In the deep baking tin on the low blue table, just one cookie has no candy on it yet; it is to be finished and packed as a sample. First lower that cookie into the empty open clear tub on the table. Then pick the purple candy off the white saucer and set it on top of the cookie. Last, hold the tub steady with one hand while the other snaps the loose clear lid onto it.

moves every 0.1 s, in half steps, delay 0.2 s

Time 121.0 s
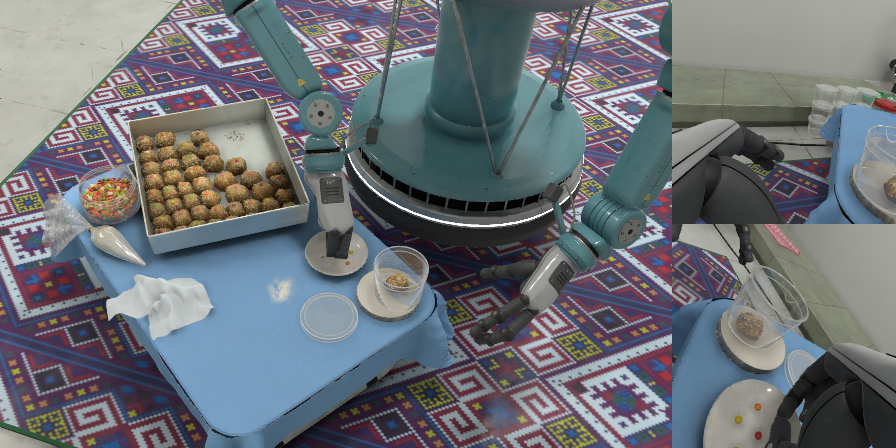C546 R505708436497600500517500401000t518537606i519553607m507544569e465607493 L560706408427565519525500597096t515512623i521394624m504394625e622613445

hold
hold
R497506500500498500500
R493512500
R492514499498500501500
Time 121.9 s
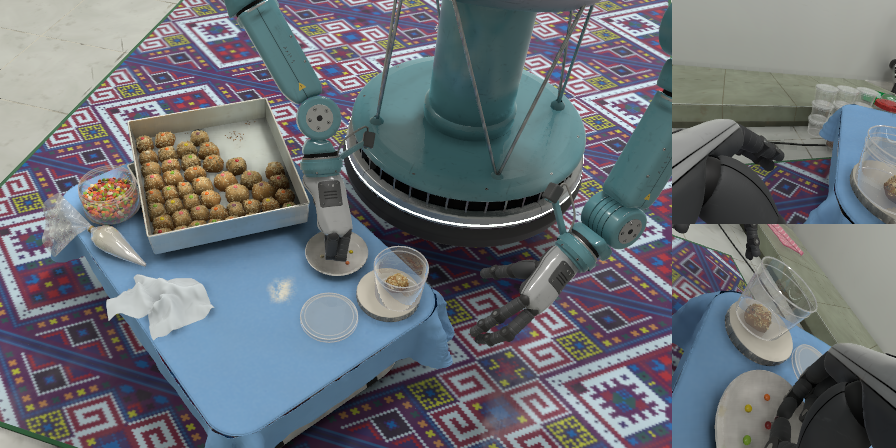C546 R504711436497600499517500401000t518537606i519553607m507544569e468608494 L561706408427565519524500597096t515512623i521394624m504394625e622613445

R500502500
hold
hold
hold
Ri500498499
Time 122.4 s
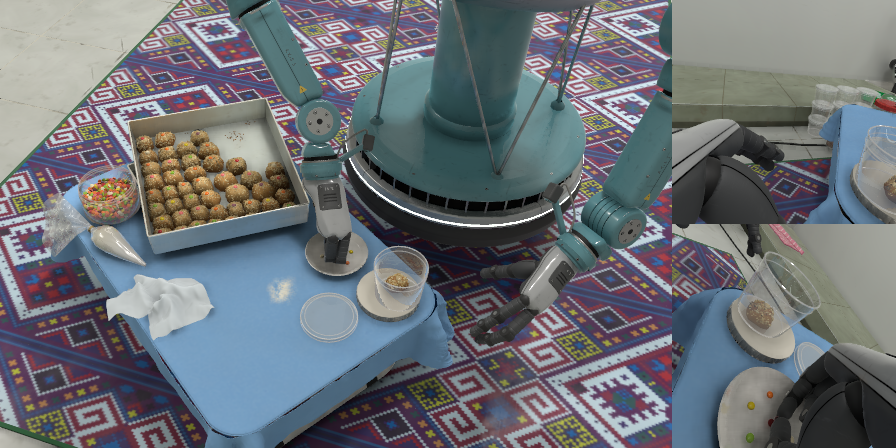C546 R504712436497600499517500401000t518537606i519553607m507544569e468608493 L561706408427565519525500597096t515512623i521394624m504394625e622613445

R500502500
R501504502
R501504502
R500504500
hold
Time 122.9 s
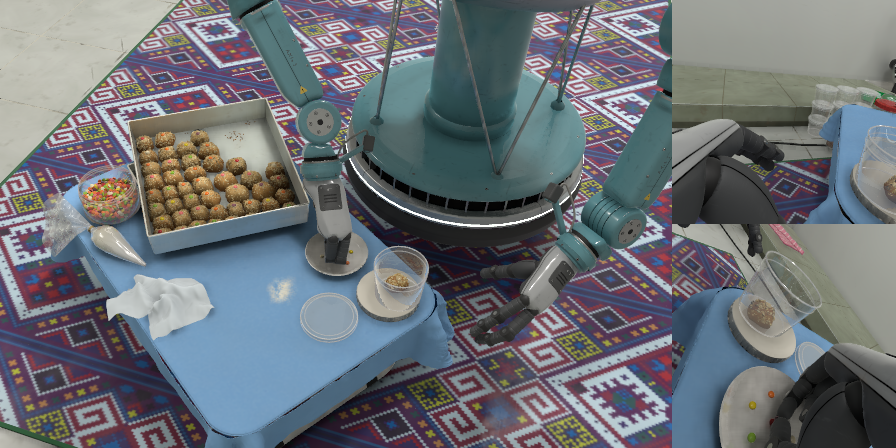C546 R504713436497600499517500401000t518537606i519553607m507544569e469608493 L560706408427565519525500597096t515512623i521394624m504394625e622613445

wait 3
Rt500501500i500499500
Rt499500500i500499500
Rt500499500i500501500
Rt500498500i500502500
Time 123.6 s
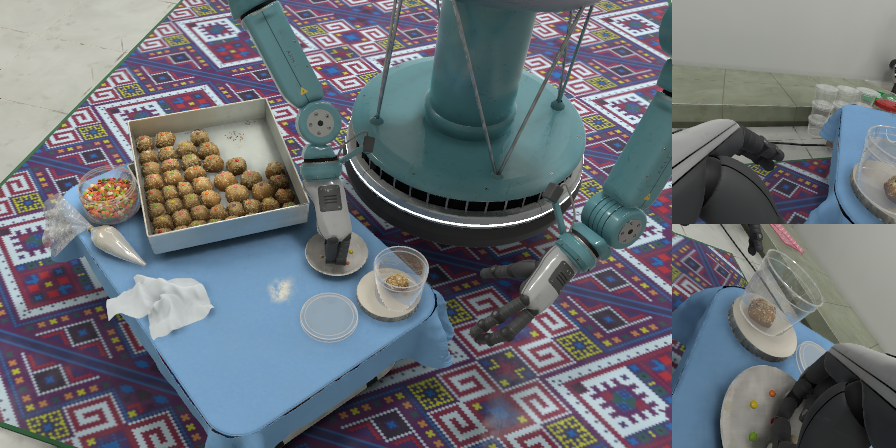C546 R504713436497600499517500401000t517537606i519553608m507544568e469609493 L560706408427565519525500597096t515512623i521394624m504394625e622613445

Rt501497500i500503500
Rt500496500i499507500m500500502
Rt500498500
hold
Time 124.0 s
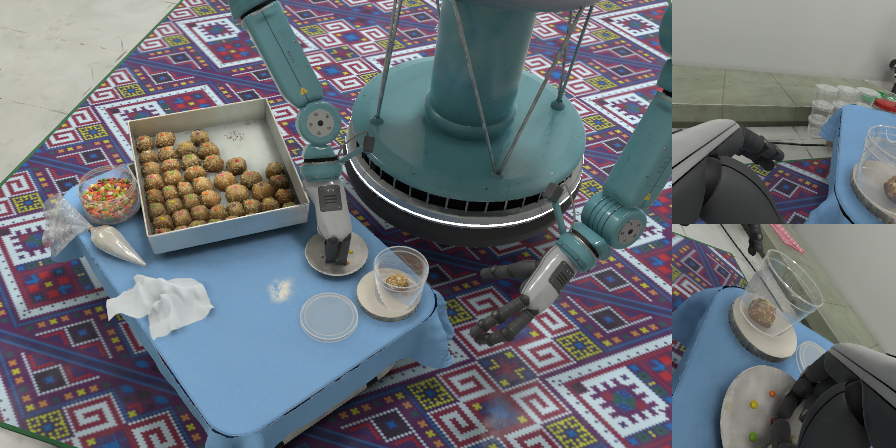C546 R504713436497600499517500401000t518535606i519555608m507544568e469609493 L560706408427565519524500597096t515512623i521394624m504394625e622613445

Rm500500502
Rm500500502
hold
Rm499500502
hold
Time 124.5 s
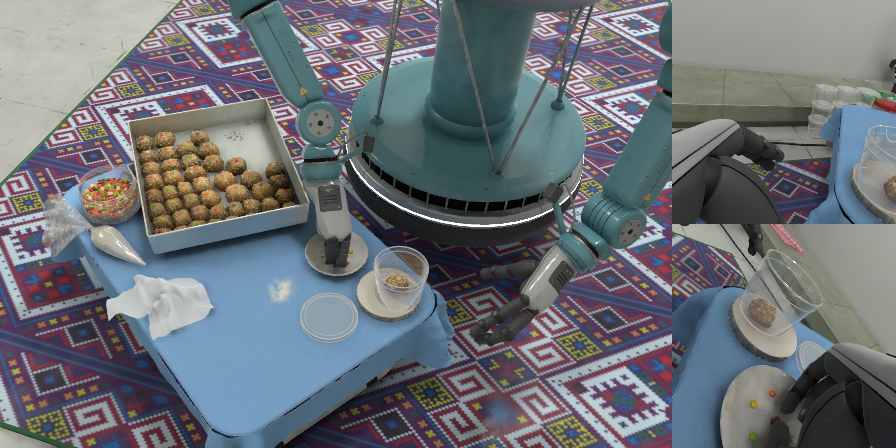C546 R504713436497600499517500401004t517533606i518560608m506544573e469609493 L560706408427565519525500597096t515512623i521394624m504394625e622613445

Rm500500502
hold
Rm500500501
hold
R500498500
R500492500
R500480500
R497468500502500499500
R499464498
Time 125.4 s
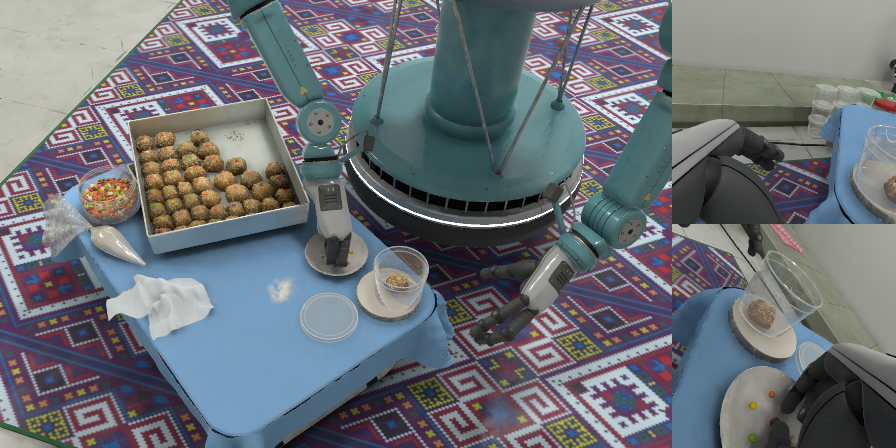C546 R504712436497600499517500401004t517533606i518560608m506544574e468608494 L560706408427565519525500597096t515512623i521394624m504394625e622613445

R500468500
R500478500
hold
hold
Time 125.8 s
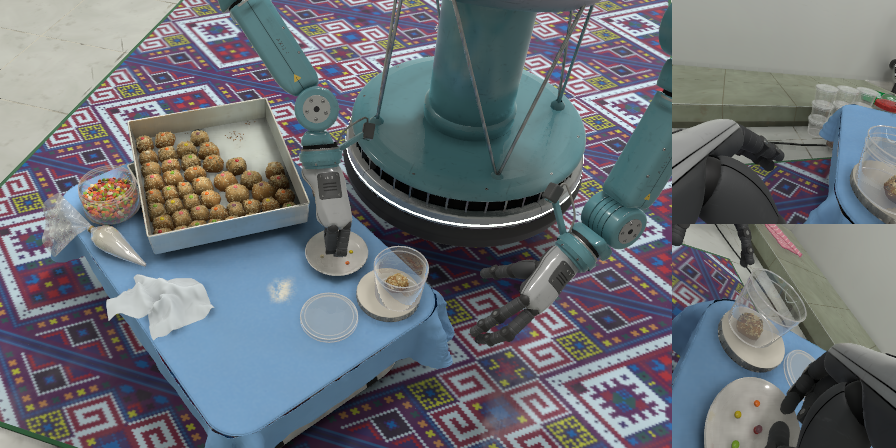C546 R504705436498600500517500402004t517533606i518560608m506544574e462605494 L561706408427565519524500597096t515512623i521394624m504394625e622613445

R501500502
hold
Rt500499502i499501503
Rt501493509i498510511
Rt500479517i496527517
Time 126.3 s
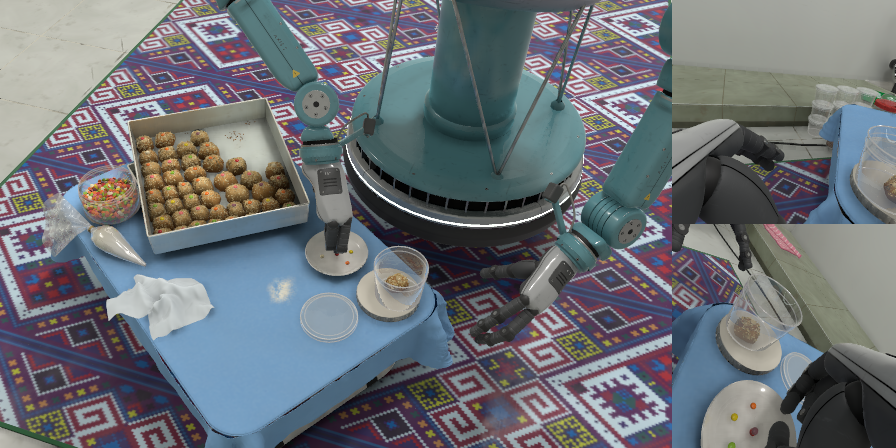C546 R504704436498600500517500402004t517533606i518561608m506544574e462605495 L560706408427565519525500597096t515512623i521394624m504394625e622613445

Rt501465516i496537513
Rt500465509i500532505
Rt498474501
Ri502509498
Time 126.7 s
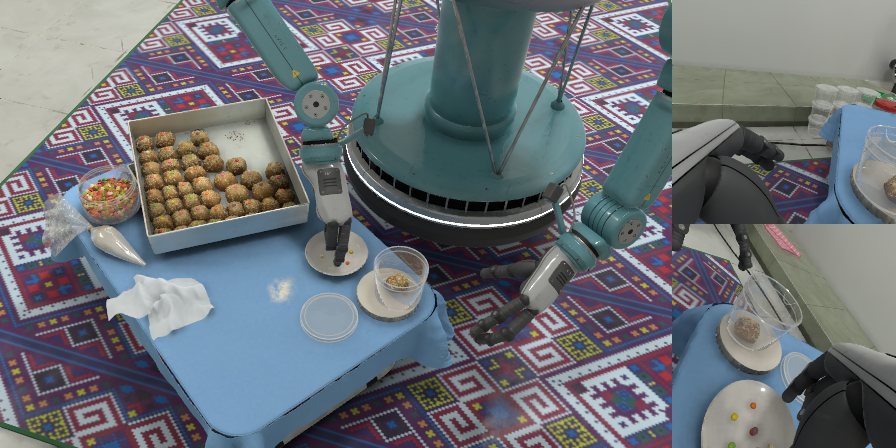C546 R504704436498600500517500402053t518502625i514597625m506544574e462605495 L560706408427565519525500597096t515512623i521394624m504394625e622613445

Rt497493499
hold
Rt499505501i499495502
R500502500499498498500t500513502i499486502
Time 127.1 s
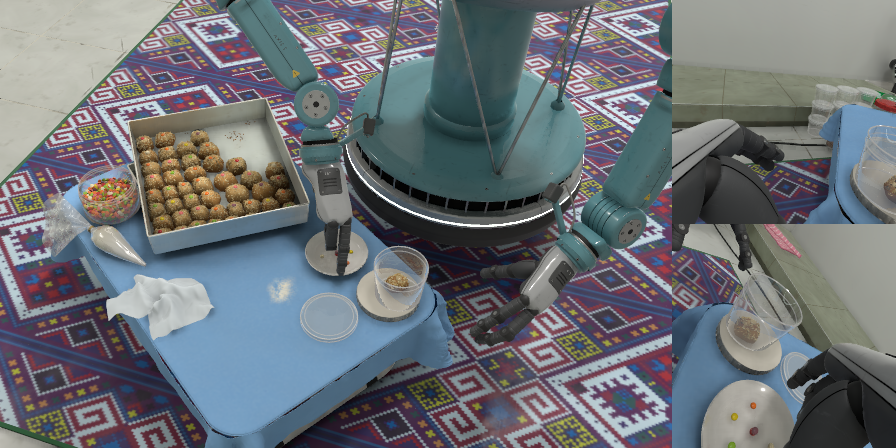C546 R504704436498600500517500402072t515487623i516605623m506544574e462605495 L560706408427565519525500597096t515512623i521394624m504394625e622613445

R503504500500498497500t500514502i499482502
R504506502500498497500t500511500i500487500
R506504501499498496500t500506500i500490500
Ri500489500
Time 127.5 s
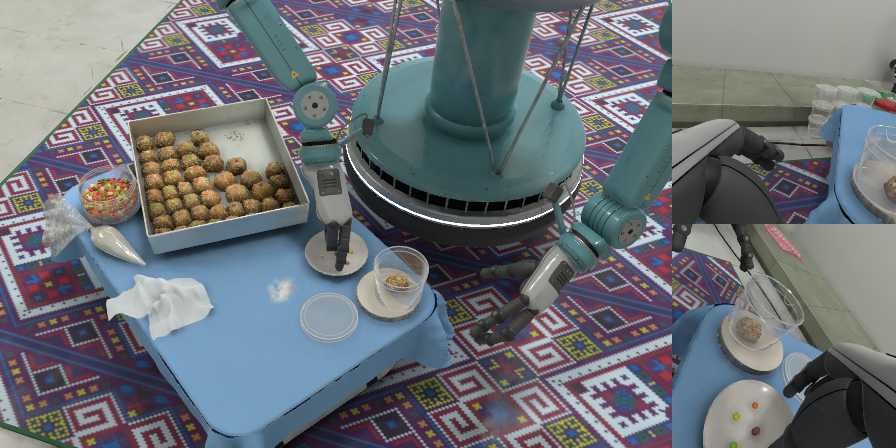C546 R505705436499600500518500402050t515501626i515588626m506544574e462605494 L560706408427565519525500597096t515512623i521394624m504394625e622613445

R500502500t500502498i500488500
Rt500508499i500489500
Rt500510500i500488500
Rt500511500i500487500
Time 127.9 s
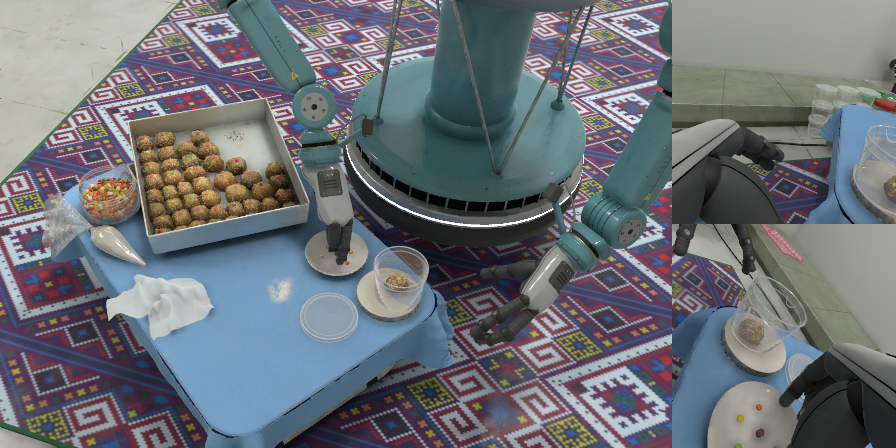C546 R505705437501600500519500402039t515506624i515576626m506544574e463605495 L560706408427565519525500597096t515512623i521394624m504394625e622613445

Rt500511500i501487500
Rt500510500i501493500
Rt500510500i500495500
Rt500511500
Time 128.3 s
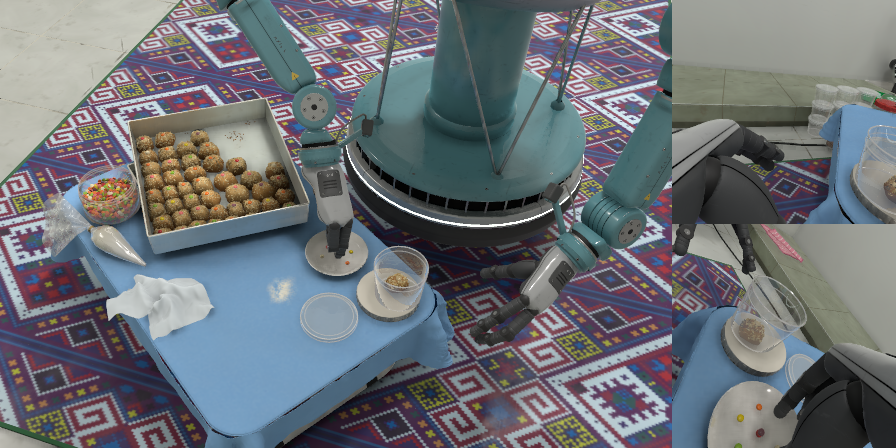C546 R505705437500600500519500402019t515519624i516562626m506544574e463605495 L560706408427565519524500597096t515512623i521394624m504394625e622613445

Rt500512500
Rt500506499i501493498
Rt500501500i500500499
Rt500503500i500501500
